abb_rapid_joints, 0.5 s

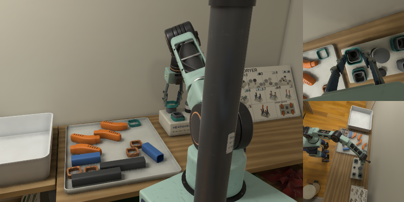R joints 22 62 -24 52 29 57 -26, 662 -373 133, 23 -8 -97, -31 -95 0, 58. Torso joints 418. Base. Camera -317 415 608, 77 -52 -35, -56 -83 1
MoveAbsJ [21.7,61.9,-23.9,52.0,29.0,56.8,-26.4], vmax, fine, tool0;
g_MoveTo 57.5;
Set_torso [418.5];
Set_base [0.0,0.0,0.0];

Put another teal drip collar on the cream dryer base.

MoveAbsJ [21.9,63.3,-23.3,52.7,29.3,54.6,-26.9], vmax, fine, tool0;
g_MoveTo 48.7;
Set_base [-0.1,0.2,0.0];
